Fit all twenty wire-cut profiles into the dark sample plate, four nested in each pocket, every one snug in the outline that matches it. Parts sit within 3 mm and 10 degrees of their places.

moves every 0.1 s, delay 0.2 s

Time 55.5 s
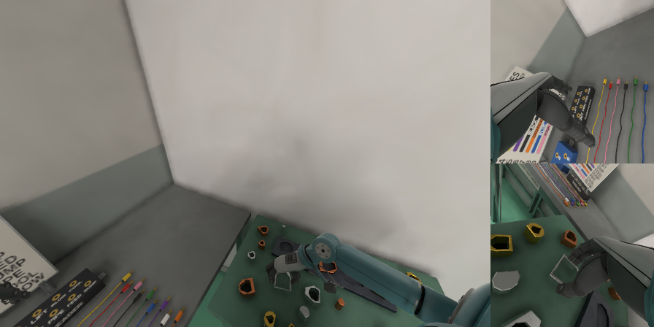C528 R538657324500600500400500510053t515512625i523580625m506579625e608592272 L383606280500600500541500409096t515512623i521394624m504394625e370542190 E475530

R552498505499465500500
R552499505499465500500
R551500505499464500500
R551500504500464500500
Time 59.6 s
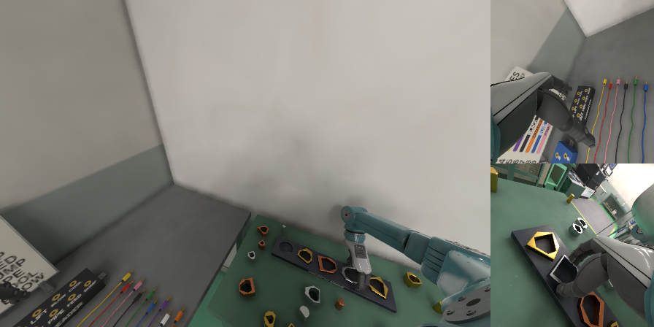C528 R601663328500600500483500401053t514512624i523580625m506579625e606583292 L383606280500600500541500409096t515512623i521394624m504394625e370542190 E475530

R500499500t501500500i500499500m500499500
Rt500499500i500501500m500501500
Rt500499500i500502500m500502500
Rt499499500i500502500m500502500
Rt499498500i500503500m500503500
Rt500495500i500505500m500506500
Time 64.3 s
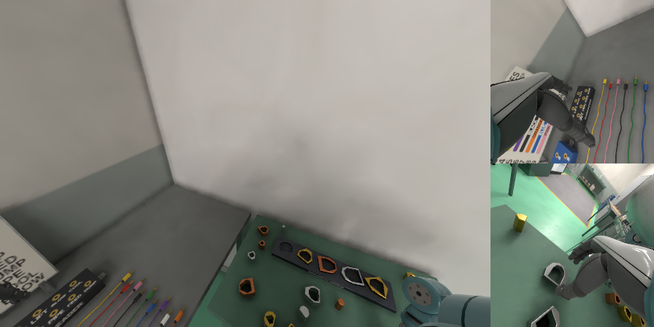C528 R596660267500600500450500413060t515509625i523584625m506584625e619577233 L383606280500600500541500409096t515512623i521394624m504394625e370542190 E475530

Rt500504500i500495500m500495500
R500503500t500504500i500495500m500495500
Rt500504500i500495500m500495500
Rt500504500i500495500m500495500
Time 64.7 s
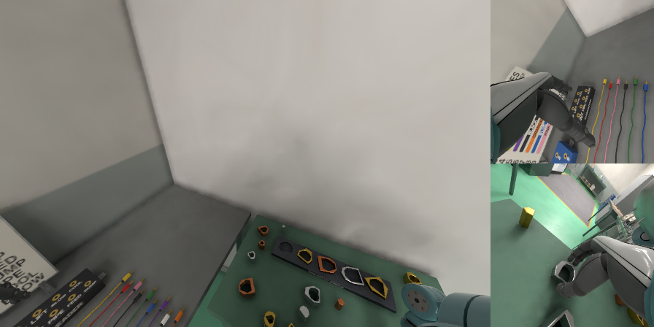C528 R597665266500600500450500413048t515514625i523577625m506578625e618578233 L383606280500600500541500409096t515512623i521394624m504394625e370542190 E475530

R500500500t500504500i500495500m500495500
Rt500504499i500499499m500499499
Rt500513498i500496499m500496498
Rt501521496i499492498m500492497
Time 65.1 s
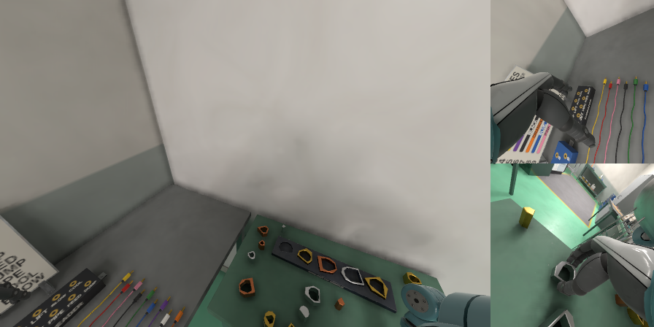C528 R597665266500600500450500413042t515517624i524574625m506574625e618578233 L383606280500600500541500409096t515512623i521394624m504394625e370542190 E475530

Rt501521495i499490498m500491497
Rt502521495i499489498m499489497
Ri499488498
R500497500
R499491501500501500500
R497484505500505500500
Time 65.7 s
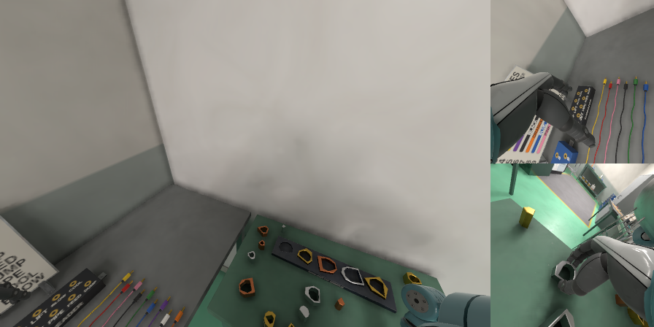C528 R597665266500600500450500413040t515519624i524574625m506574625e618578233 L383606280500600500541500409096t515512623i521394624m504394625e370542190 E475530

R494477511500510500500
R488476520500518500500
R482480531500527500500
R478486538500532500500
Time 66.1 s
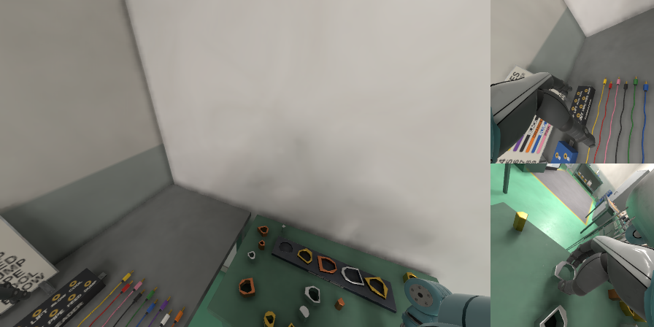C528 R596659269500600500444500417040t516518624i524573625m506573625e618577232 L383606280500600500541500409096t515512623i521394624m504394625e370542190 E475530

R477493541500535500500
R476497542500536500500
R476499542501537500500
R476499542501537501500
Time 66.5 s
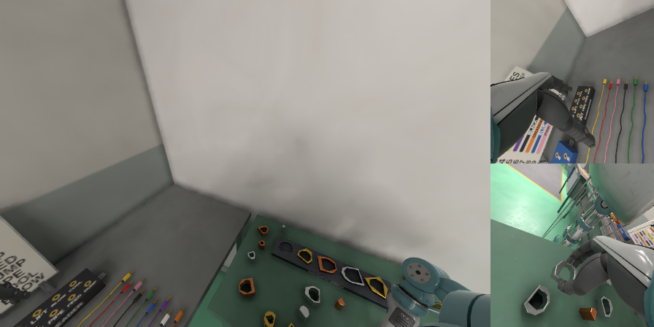C528 R587653285500600499411500455040t516518624i524573625m506573625e614585235 L383606280500600500541500409096t515512623i521394624m504394625e370542190 E475530

R476500542501536501500
R476500542501536500500
R476499542501536500500e478525505
R475499542501536500500
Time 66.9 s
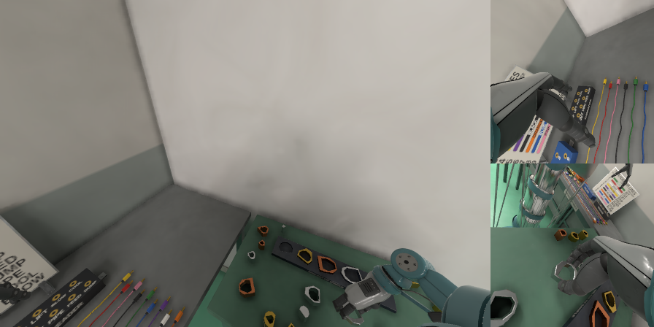C528 R577653303500600500400500506040t516518624i524573625m506573625e608594238 L383606280500600500541500409096t515512623i521394624m504394625e370542190 E475530

R475500542500536500500
R476499542501537500500
R476499542501537500500e462528511
R475499541501536500500e454529515
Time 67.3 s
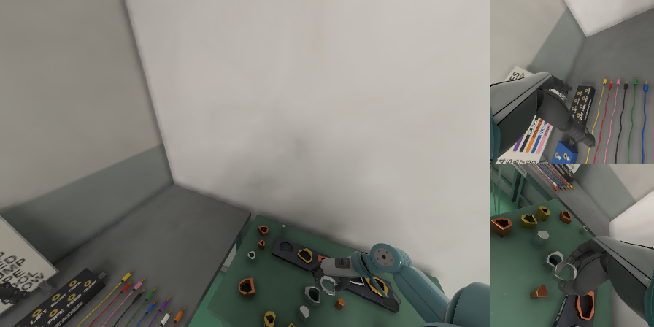C528 R568653319500600499413501550040t516518624i524573625m506573625e600602240 L383606280500600500541500409096t515512623i521394624m504394625e370542190 E475530

R475500541501536500500
R476500542501537499500e451521523
R476501542500537499500e460514529
R477502540501534499500e469508531
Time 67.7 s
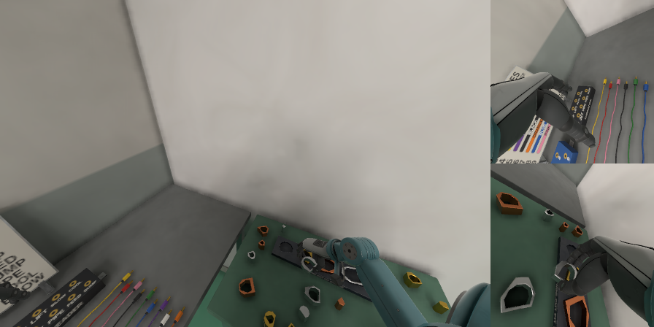C528 R557653339499600499456500590040t516518624i524573625m506573625e578615250 L383606280500600500541500409096t515512623i521394624m504394625e370542190 E475530

R480504535501530499500e475504530
R484507527501524499500e481501525
R489509518501517499500e490500519
R493509510501510499500e498499512
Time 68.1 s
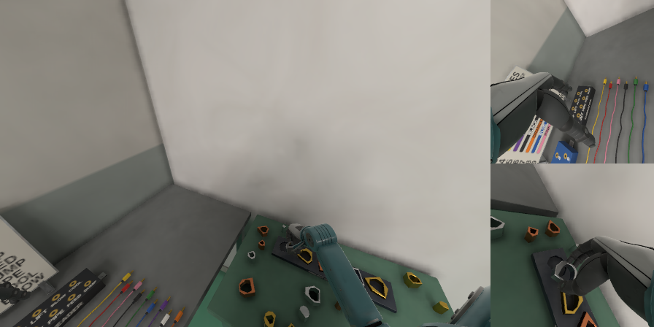C528 R549654353499600499497501600040t516518624i524573625m506573625e569617260 L383606280500600500541500409096t515512623i521394624m504394625e370542190 E475530

R498507505e504498506
R500504502500501500500e505498503
hold
hold
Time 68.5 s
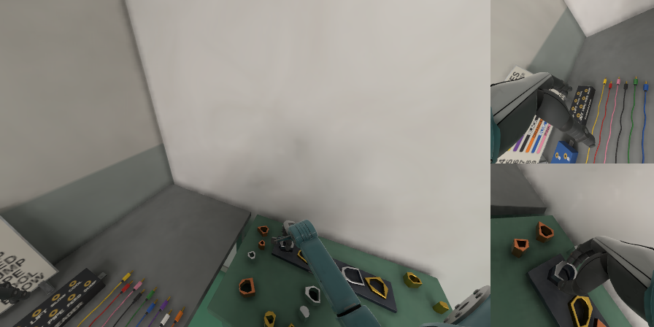C528 R546658359500600500515500599040t516518624i524573625m506573625e567617267 L383606280500600500541500409096t515512623i521394624m504394625e370542190 E475530

hold
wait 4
R500504500500499500500
R500508500501499501500
R501508500
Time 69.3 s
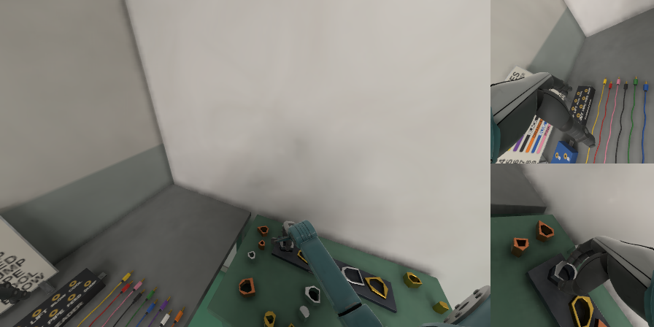C528 R546658359500600500515500599040t516518624i524573625m506573625e567617267 L383606280500600500541500409096t515512623i521394624m504394625e370542190 E475530

R501505501
R500502500500499500500
R499501500
R499501499500500500500
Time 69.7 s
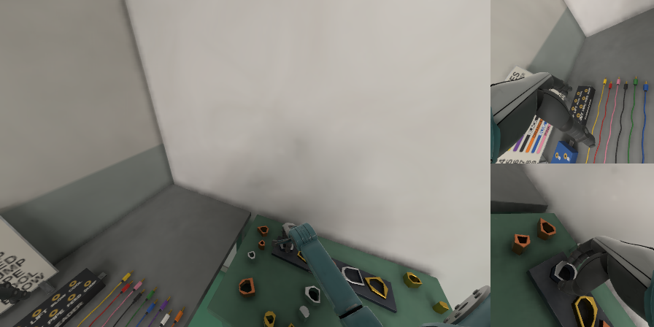C528 R546661359499600501514499599040t516518624i524573625m506573625e568617266 L383606280500600500541500409096t515512623i521394624m504394625e370542190 E475530

R500501499500501500500
hold
R501501500
R501501501500499500500t500521496m500490498
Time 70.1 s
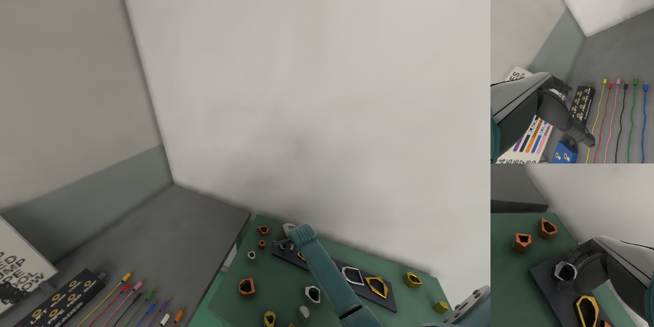C528 R546662359499600501514499599040t516518624i524573625m506573625e568617266 L383606280500600500541500409096t515512623i521394624m504394625e370542190 E475530

R500501501
R500501500
hold
hold
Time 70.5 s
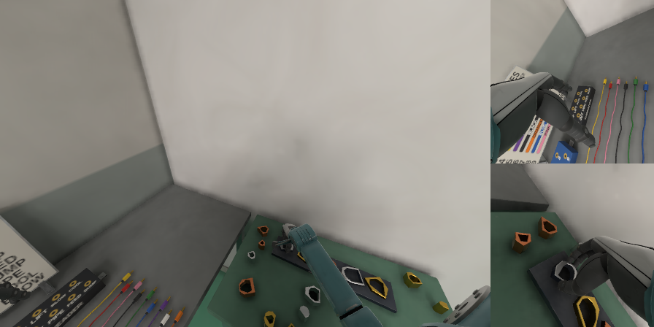C528 R546662359499600501513499599040t515518624i524573625m506573625e568617266 L383606280500600500541500409096t515512623i521394624m504394625e370542190 E475530

R500500500
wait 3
Rt501511498i499494499m500495498
R500499500t501500500i500499500m500499500
Rt500499500i500501500m500501500
Rt500499500i500502500m500502500
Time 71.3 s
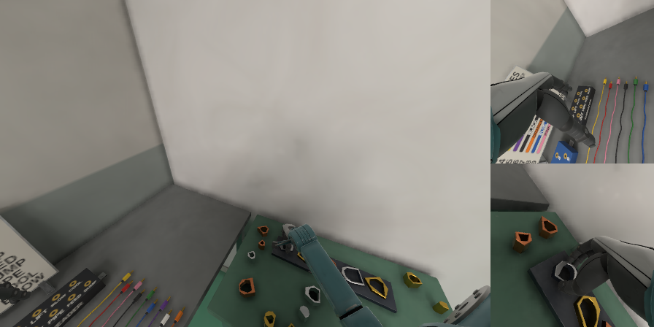C528 R546663359499600501513499599041t515518624i523573625m506573625e568617266 L383606280500600500541500409096t515512623i521394624m504394625e370542190 E475530

Rt500499500i500502500m500502500
Rt500498500i500503500m500503500
Rt500494500i500507500m500507500
Rt500495500
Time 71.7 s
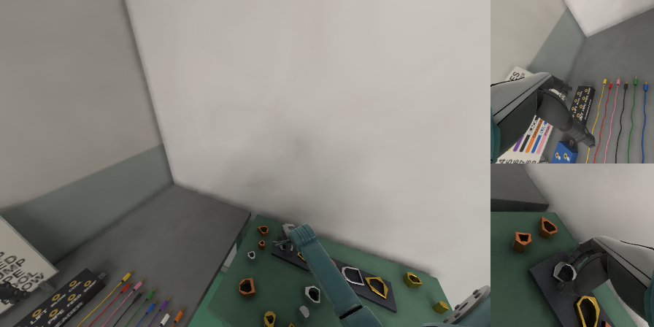C528 R546662359499600501513499599045t515515625i523576625m506576626e568617266 L383606280500600500541500409096t515512623i521394624m504394625e370542190 E475530

Rt500497500
hold
R500497499t500497500i500504500m500504500
R500492499
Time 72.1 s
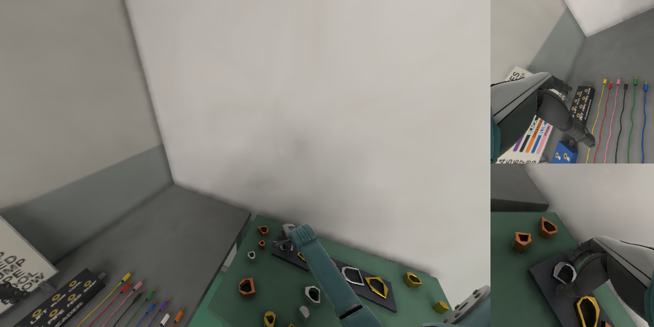C528 R546662359499600501513499599056t515511625i524582625m506582626e568617266 L383606280500600500541500409096t515512623i521394624m504394625e370542190 E475530

R496489496
R490487491500499500500
R480488482499496500500e504501492
R470493472499494500500e508500488
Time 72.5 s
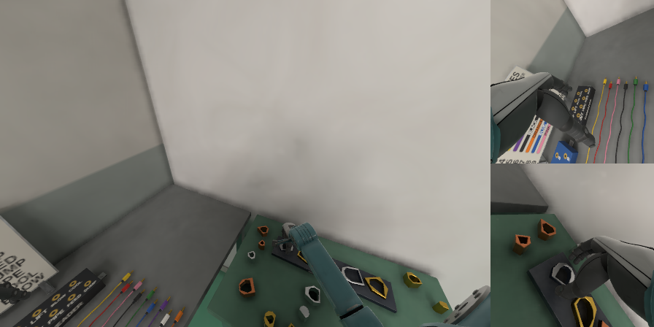C528 R546660359499600501513499599062t515508625i524585625m506586626e568617265 L383606280500600500541500409096t515512623i521394624m504394625e370542190 E475530

R463497464500492500500e502502482
R459499460500491500500e503501482
R457500458500491499500e501501484
R456501459500491500500e503499491
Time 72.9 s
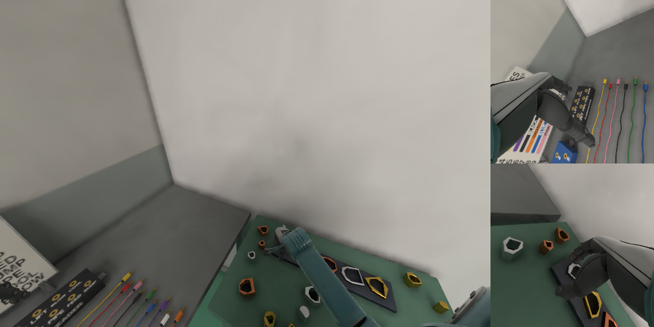C528 R534656348499600501505499600063t515508625i524586625m506586626e569617260 L383606280500600500541500409096t515512623i521394624m504394625e370542190 E475530

R459501461499492500500e500500492
R465500466499493500500e496501493
R472500473499494500500e498501498
R479500481499495500500e501500503
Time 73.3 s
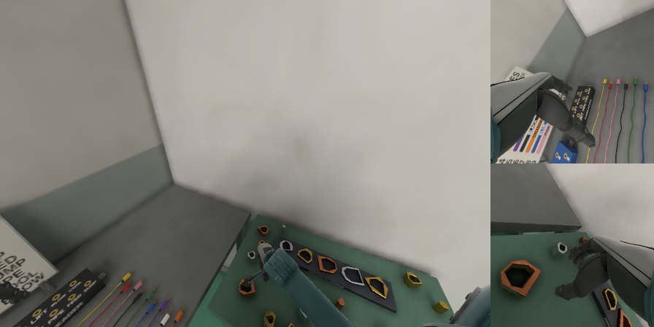C528 R516656331500600501493499600063t515508625i524586625m506586626e570618255 L383606280500600500541500409096t515512623i521394624m504394625e370542190 E475530

R487500488e500500502
R493501493
R497500497500499501500
R499500499
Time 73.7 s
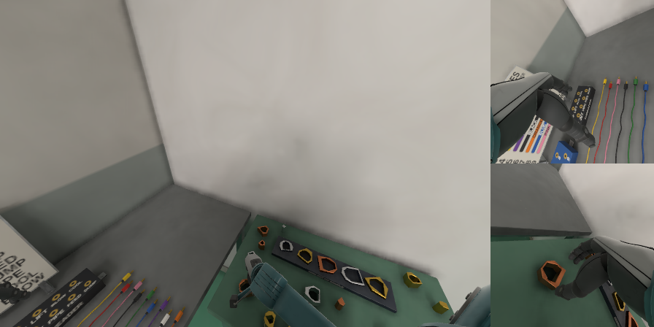C528 R507656322500600500486500599063t515508625i524586625m506586626e569618255 L383606280500600500541500409096t515512623i521394624m504394625e370542190 E475530

hold
hold
R496508499t500505500i500495500m500495500
R492514498
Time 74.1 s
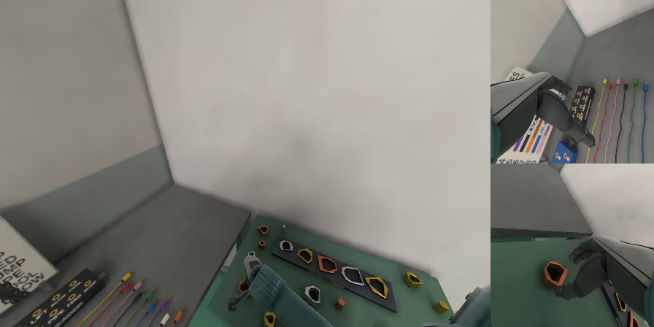C528 R506656322500600500485500599063t515508625i524586625m506586626e569618254 L383606280500600500541500409096t515512623i521394624m504394625e370542190 E475530

R493517499t500505500i500495500m500495500e498501504
R497515500t500504500i500495500m500495500e501500505
R499510500t500504500i500495500m500495500e501499503
R499503500500500500500t500504500i500495500m500494500
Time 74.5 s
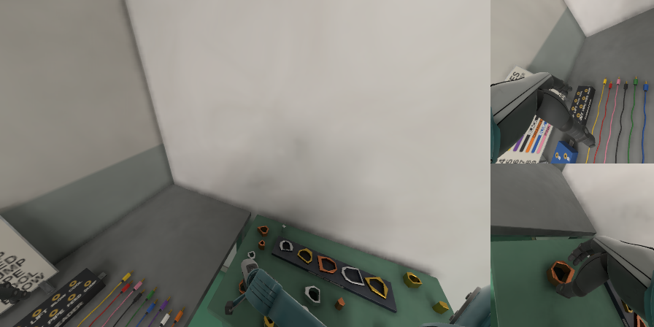C528 R504661321500600500485500599054t515512625i524581625m506581626e567618255 L383606280500600500541500409096t515512623i521394624m504394625e370542190 E475530

R500500500t500504500i500495500m500494500
Rt500504500i501500500m500499500
Rt500507499i500497500m500497499
Rt501515498i499494499m500493498
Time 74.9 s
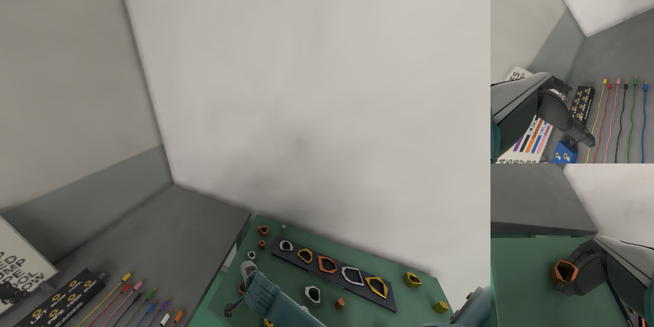C528 R503663321500600500485500599045t515516625i524575626m506575626e568618255 L383606280500600500541500409096t515512623i521394624m504394625e370542190 E475530

Rt501521496i499489498m500489497
hold
Rt501522495i499488498m499488496
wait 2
R501494501
R504489501
R515483505500502500500
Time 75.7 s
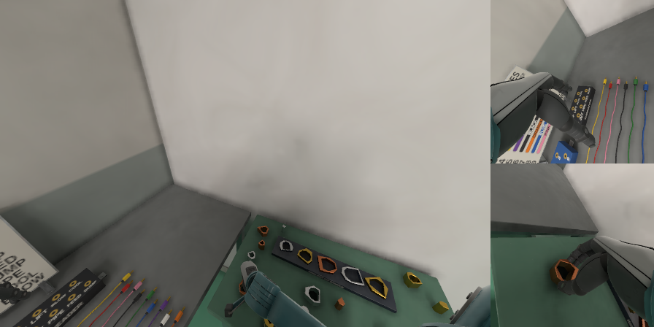C528 R503663321500600500485500599042t515518624i524574625m506574625e568618255 L383606280500600500541500409096t515512623i521394624m504394625e370542190 E475530

R528480508500503500500
R544483512500505500500
R555488514500506500500
R561493514500506499500
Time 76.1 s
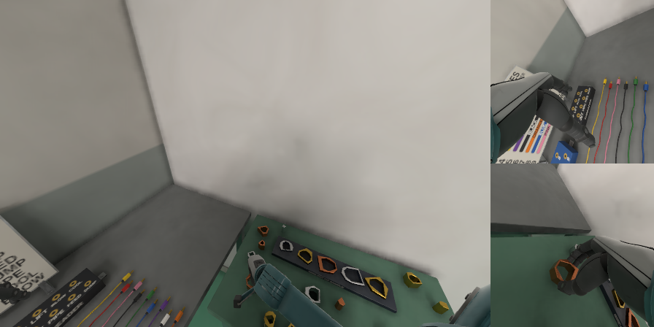C528 R515656324500600500489500599042t515518624i524574625m506574625e575616255 L383606280500600500541500409096t515512623i521394624m504394625e370542190 E475530

R563496513500506499500e544480496
R563499511500507500500e543477494
R562499510500507500500
R562500507500507499500
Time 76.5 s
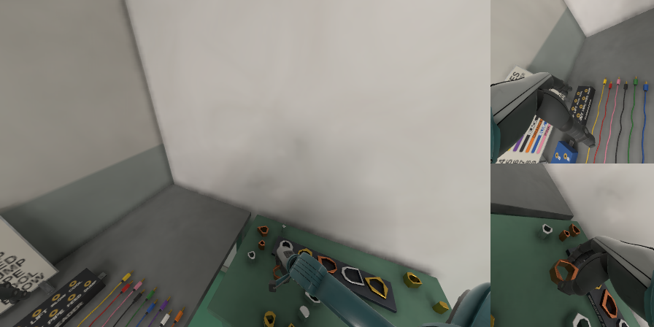C528 R538654329500600500497500600042t515518624i524574625m506574625e589611253 L383606280500600500541500409096t515512623i521394624m504394625e370542190 E475530

R562499505501507499500
R561499503501507499500
R561500501500507499500
R560500499500507500500
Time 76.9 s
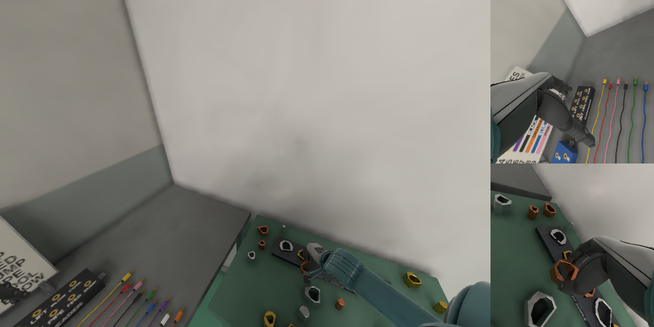C528 R567654331500600501508499600042t515518624i524574625m506574625e606597247 L383606280500600500541500409096t515512623i521394624m504394625e370542190 E475530

R558499498500506500500
R552499496500506499500e516477488
R544499496500505499500
R533500496500504499500
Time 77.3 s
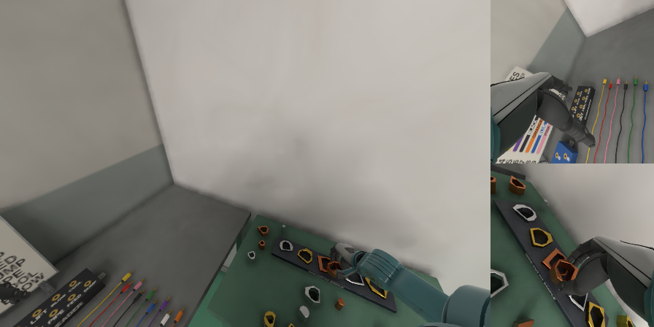C528 R591654330500600500517500598042t515518624i524574625m506574625e614587241 L383606280500600500541500409096t515512623i521394624m504394625e370542190 E475530

R523500497
R513499498500502500500
R507499499
hold
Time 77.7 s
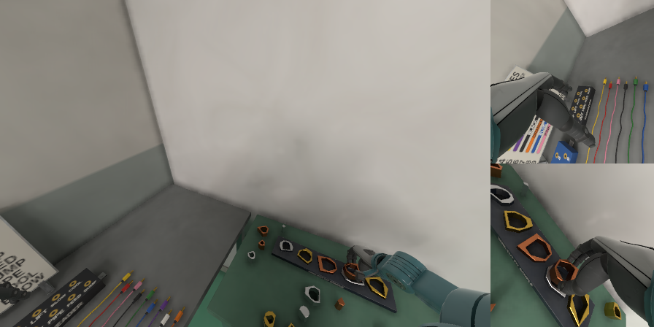C528 R602654329500600500522500598042t515518624i524574625m506574625e617583238 L383606280500600500541500409096t515512623i521394624m504394625e370542190 E475530

hold
R500499500
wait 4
R500503500
R501507500500500501500
R501507500
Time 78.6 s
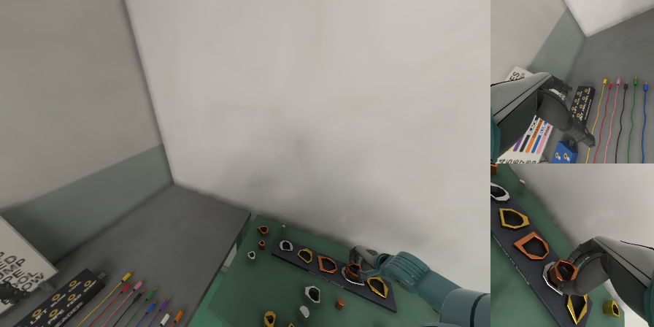C528 R602654328500600500522500598042t515518624i524574625m506574625e617583238 L383606280500600500541500409096t515512623i521394624m504394625e370542190 E475530

R501505501
R500502501
R499501500500499500500
R499500499500500500500
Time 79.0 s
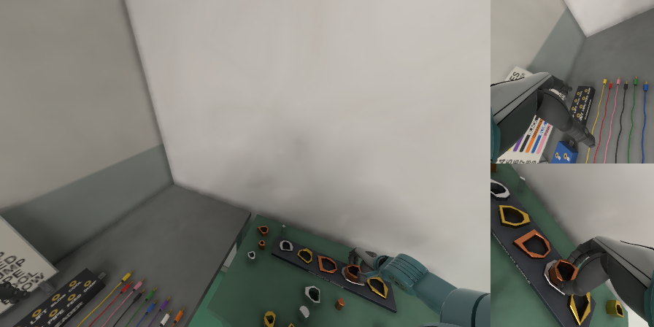C528 R603657329499600500522500598042t515518624i524574625m506574625e616584239 L383606280500600500541500409096t515512623i521394624m504394625e370542190 E475530

R500501498500502500500
R501501499
R501501500500500500500
R501500501500498500500
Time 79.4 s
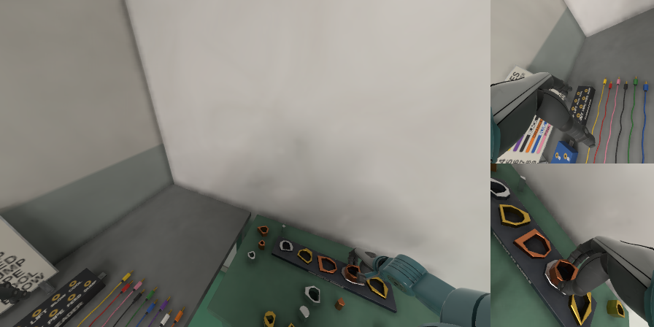C528 R602658328499600500523500597042t515518624i524574625m506574625e615585238 L383606280500600500541500409096t515512623i521394624m504394625e370542190 E475530

R500500501m500489497
R500500500
R500501500500501500500
hold
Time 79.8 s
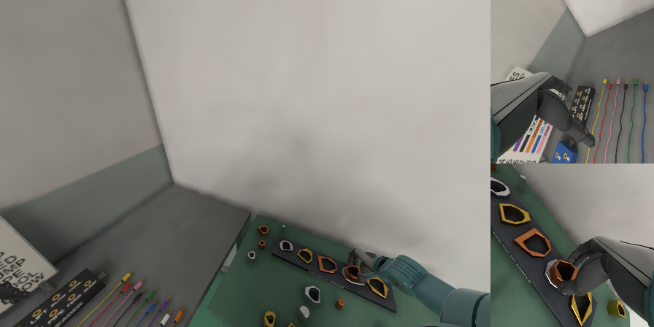C528 R603658329499600500522500598042t516517624i524574625m506574625e616584239 L383606280500600500541500409096t515512623i521394624m504394625e370542190 E475530

hold
hold
R500501500
R500504500
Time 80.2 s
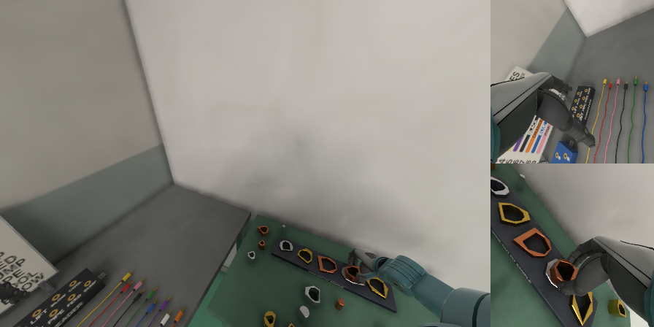C528 R603658329499600500523500597042t516518624i524574625m506574625e616585239 L383606280500600500541500409096t515512623i521394624m504394625e370542190 E475530

R500505500
R500503500
hold
hold
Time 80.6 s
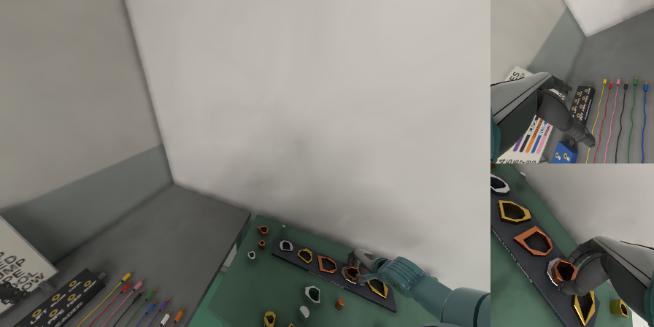C528 R603660329499600500523500597042t515518624i524574625m506574625e615585239 L383606280500600500541500409096t515512623i521394624m504394625e370542190 E475530

Rt501517497i499491498m500492498
Rt500506499i500497499m500497499
Rt500499500i500501500m500501500
Rt500499500i500501500m500501500
Rt500499500i500502500m500502500
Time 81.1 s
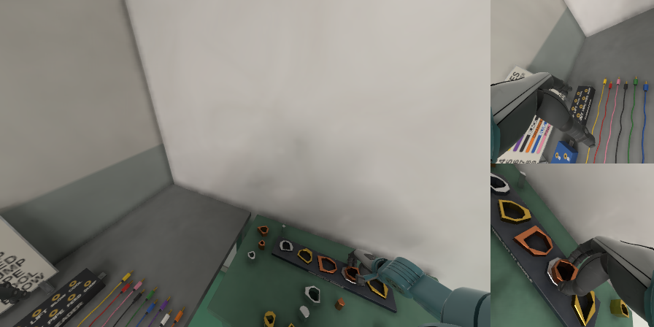C528 R603660329499600500523500597044t515516625i524575625m507575625e615586239 L383606280500600500541500409096t515512623i521394624m504394625e370542190 E475530

Rt500498500i500503500m500503500
Rt500495500i500506500m500506500
Rt500494500i500507500m500507500
Rt500496500
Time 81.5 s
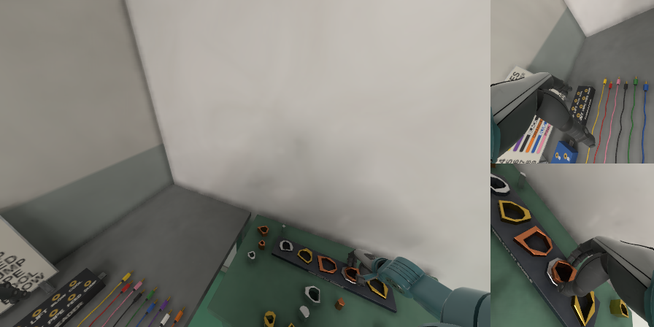C528 R603660329499600500523500597048t515514625i524577625m507578626e615586239 L383606280500600500541500409096t515512623i521394624m504394625e370542190 E475530

Rt500499500
R499497500i500501500m499500500
R498491501i500499500m500499500
R492484505500502500500
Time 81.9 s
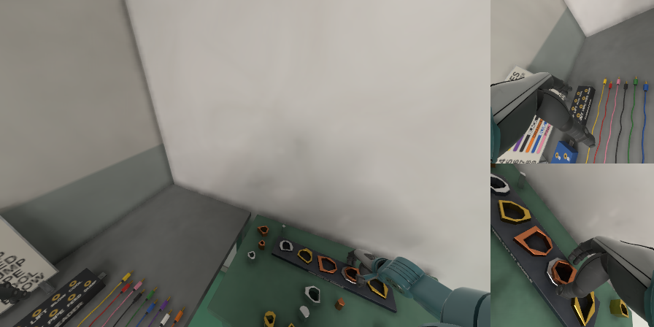C528 R603660329499600500523500597058t515510625i524583625m506583626e615585239 L383606280500600500541500409096t515512623i521394624m504394625e370542190 E475530

R481478512500506500500
R468479520500510500500e489520520
R455484528500514500500e479532534
R448491533500516500500
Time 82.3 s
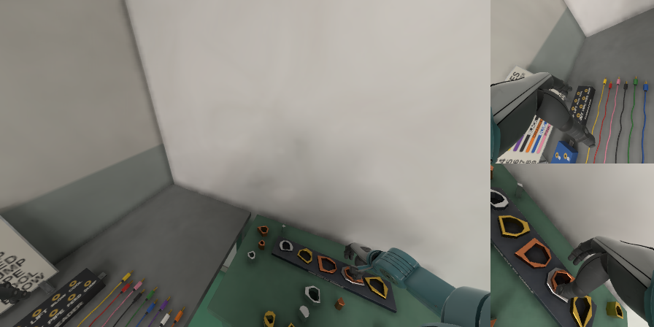C528 R595652333499600500530500595057t515510625i524583625m507583626e613589243 L383606280500600500541500409096t515512623i521394624m504394625e370542190 E475530

R445496535500517500500
R445499535500517500500
R444499535500517500500
R444499535500517500500
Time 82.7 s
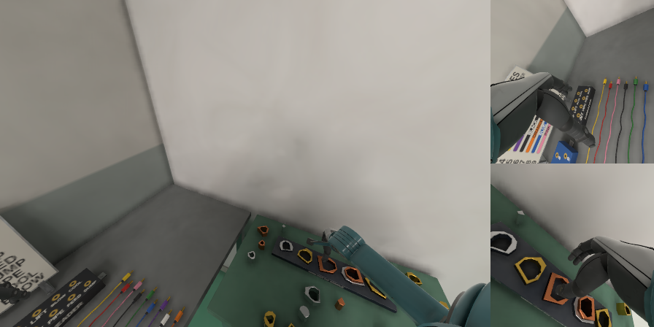C528 R576650346499600500550500587057t515510625i524583625m507583626e602602257 L383606280500600500541500409096t515512623i521394624m504394625e370542190 E475530

R443499535500516500500
R443499535500516500500
R444500535500517500500e435493545
R447502533501516500500
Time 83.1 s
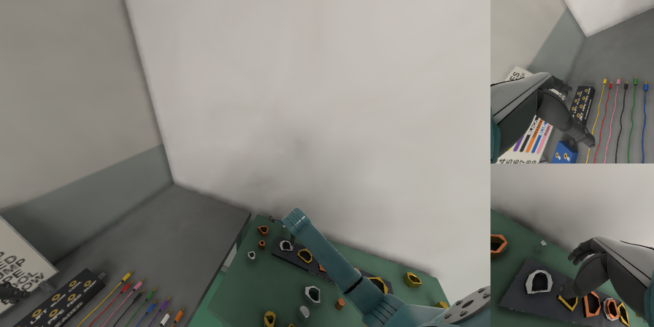C528 R553650361499600500569501572057t515510625i524583625m507583626e577611278 L383606280500600500541500409096t515512623i521394624m504394625e370542190 E475530

R452506531501514500500
R461510524500511500500
R473513516500508500500
R485513509501504500500
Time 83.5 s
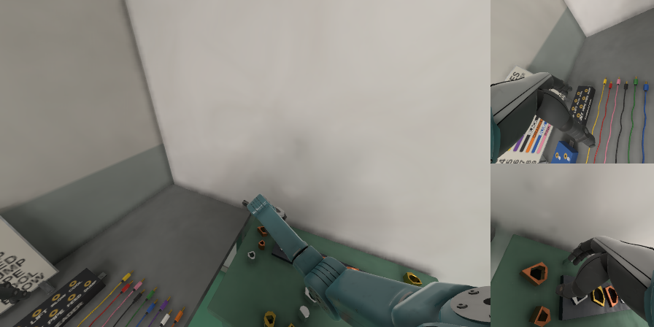C528 R530652376500600499585500553057t515510625i524582625m507583626e545604299 L383606280500600500541500409096t515512623i521394624m504394625e370542190 E475530

R494510504501502500500
R499505501
hold
R501501500
